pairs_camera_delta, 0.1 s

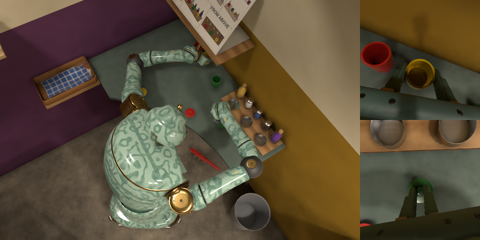R 218 8 1554, 15 25 96, 68 68 -28, 15. L 149 -361 1702, 50 -13 86, 66 70 -28, 51. Base. Camera 1451, 3 -41 -91

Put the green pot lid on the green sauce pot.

R: position x=+7 y=+7 z=-21 rotation rx=-0.1 ry=+0.2 rz=+0.5 grip=-14 | L: position x=-5 y=-1 z=-25 rotation rx=-0.1 ry=+0.4 rz=+0.9 grip=-6
